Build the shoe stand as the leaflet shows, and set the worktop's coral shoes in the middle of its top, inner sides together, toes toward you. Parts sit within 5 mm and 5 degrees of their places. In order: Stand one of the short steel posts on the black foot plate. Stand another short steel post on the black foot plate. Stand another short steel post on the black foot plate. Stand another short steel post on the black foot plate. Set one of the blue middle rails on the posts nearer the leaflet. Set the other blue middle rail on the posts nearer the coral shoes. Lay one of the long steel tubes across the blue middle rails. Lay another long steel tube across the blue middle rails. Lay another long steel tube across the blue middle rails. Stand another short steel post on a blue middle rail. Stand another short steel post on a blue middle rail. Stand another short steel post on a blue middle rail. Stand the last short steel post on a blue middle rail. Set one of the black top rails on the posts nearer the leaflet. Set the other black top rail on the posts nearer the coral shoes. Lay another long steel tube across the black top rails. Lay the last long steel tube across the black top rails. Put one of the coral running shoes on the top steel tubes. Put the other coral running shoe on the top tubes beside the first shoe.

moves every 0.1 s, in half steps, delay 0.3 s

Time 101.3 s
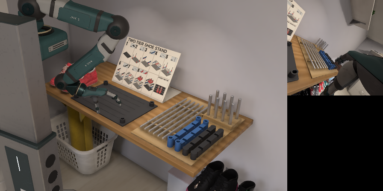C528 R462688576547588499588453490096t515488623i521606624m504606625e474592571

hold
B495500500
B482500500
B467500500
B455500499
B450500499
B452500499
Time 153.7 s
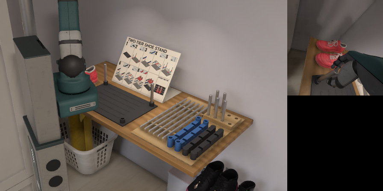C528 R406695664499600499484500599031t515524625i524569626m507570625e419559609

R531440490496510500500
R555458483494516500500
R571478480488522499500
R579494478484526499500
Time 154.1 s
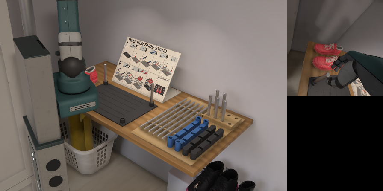C528 R407682664499600499485501599031t515524625i524569626m507570625e421553596

R583500478484526501500
R587500476484528501500
R591500475486530501500
R596500473490530501500
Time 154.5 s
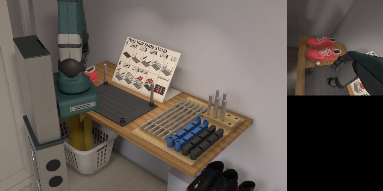C528 R421677659498600490502510600031t515524625i524569626m507570625e426550586

R598500471494532502500
R600500469496534500500
R604500467496534500500
R606500467498534500500
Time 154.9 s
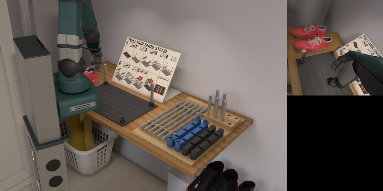C528 R439677653493598483524518595031t515524625i524569626m507570625e429549583

R604500465502534498500
R602500465506534496500
R598500465508532494500
R596500465508530492500
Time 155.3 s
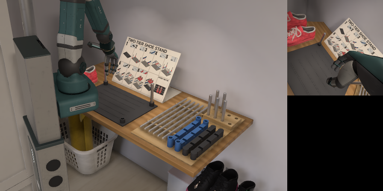C528 R459677647487598484548520586031t515524625i524569626m507570625e432549582

R592500465511528491500
R588500464513528489500
R586500464513526489500
R588500464511524489500
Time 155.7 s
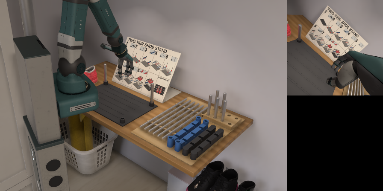C528 R479677641488599493567513573031t515524625i524569626m507570625e436549581

R594502465507526490500
R602500463504526494500
R606500461502526498500
R608500462500526500500
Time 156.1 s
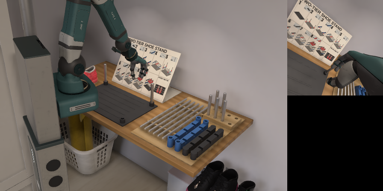C528 R496677635494600503581502559031t515524625i524569626m507570625e441550581

R608500460500524498500
R608500460502522498500
R606500459502522498500
R606500459500520500500
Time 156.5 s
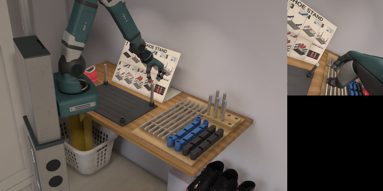C528 R519676628496600506591501542031t515524625i524569626m507570625e450552582

R606500459500518500500
R608500462502518498500
R606500461502516498500
R604500461500516498500
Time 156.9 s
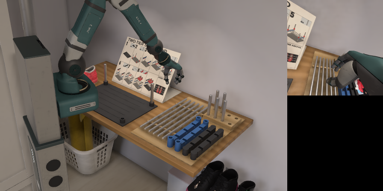C528 R541676620496600507596502528031t515524625i524569626m507570625e461556583

R604502461502514498500
R604502461502514498500
R604500463502514500500
R604500463502512500500
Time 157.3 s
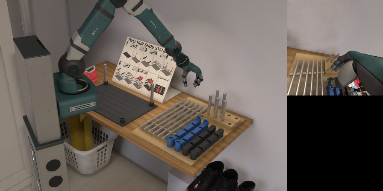C528 R563676613497600509599501516031t515524625i524569626m507570625e473563582

R604502463500510498500
R600506465502510498500
R586520468502510498500
R567536475502506498500
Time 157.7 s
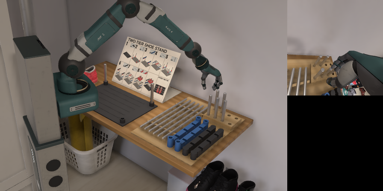C528 R586676606497599510600502506031t515524625i524569626m507570625e485573580

R539542486500504498500
R516536495
R504520498
hold
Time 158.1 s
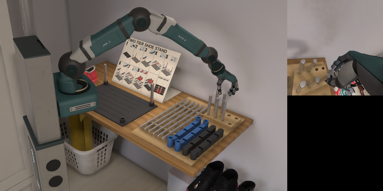C528 R602681600498599511600502500031t515524625i524569626m507570625e497586578

R498502500500500498500
R498502500
hold
hold
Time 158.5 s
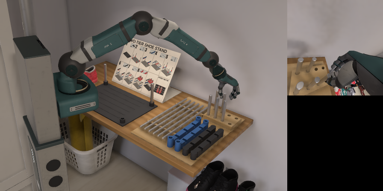C528 R604684600499599511600501500031t515524625i524569626m507570625e499589578

R500514500
R498530500
R498538500
R500538500
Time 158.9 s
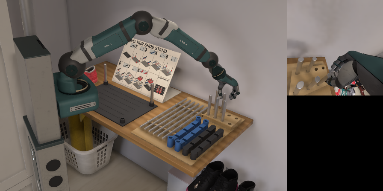C528 R603685600499599511600501500031t515524625i524569626m507570625e499589578

R500534500
R500528500
R500516500
hold
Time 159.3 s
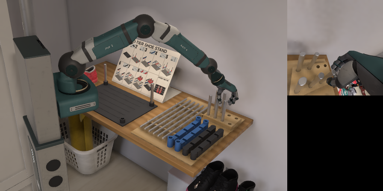C528 R603693600499599511600501500031t515524625i524569626m507570625e501593579

hold
Rt500506500i500494500m500495500
hold
Rt500506500i500494500m500495500
Rt500505500i500494500m500495500
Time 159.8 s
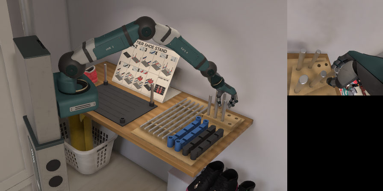C528 R603696600499599511600501500030t515524625i524569626m507570625e502595579

Rt500505500i500494500m500495500
Rt500505500i500494500m500495500
Rt500505500i500494500m500495500
Rt500501500i500499500m500495500
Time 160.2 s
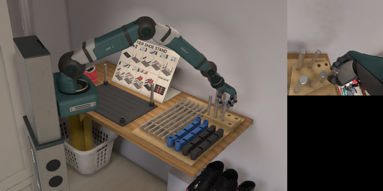C528 R603696600499599511600501500015t515531625i524561626m507563625e502595579

Rt500505498i499496498m500498499
Rt501514495i498493497m499496497
Rt502518494i498491497m499494497
Rm499493497
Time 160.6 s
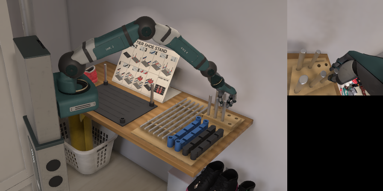C528 R603696600499599511600501500010t515533625i524557626m507558626e502595579

R498496500
R498478500
R500456500
R496438500498498502500
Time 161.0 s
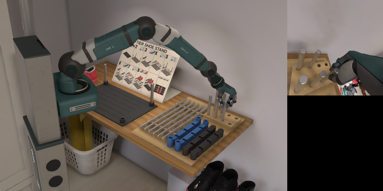C528 R603696600499599511600501500007t515535624i524557626m506558625e502595579

R488430501494492504500
R464448504484476509500
R438476507471458517500
R427494508469450518500i498490497
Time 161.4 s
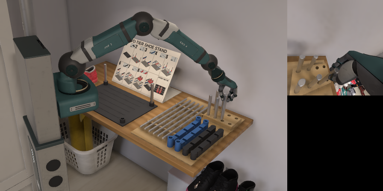C528 R602685600498599510600501502007t515535624i524557626m506558625e499590579

R425502508469446518500t502518494i498489496m500492496
R423504508471444521500t503520493m500491496
R423504510473444521500t503521492i497488495
R423504510475444519500
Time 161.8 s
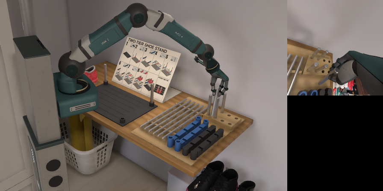C528 R589680600488599488594515530007t515535624i524557626m506558625e494582580

R423504508477444519500m500491495
R424502506479442521500
R424504506481442521500
R421504508483442521500
